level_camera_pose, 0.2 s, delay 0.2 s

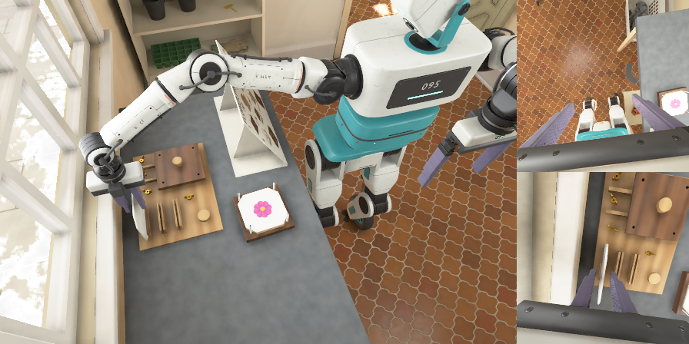R -363 819 445, 0 100 0, 96 0 27, 31. L 428 604 407, 0 100 0, -97 0 -26, 128. Base. Camera 1769, -1 83 56, 100 1 0
R409705361500600500596500527031 L607651352500600500403500474128 B500500500

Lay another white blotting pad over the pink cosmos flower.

R409705361500600500596500527004
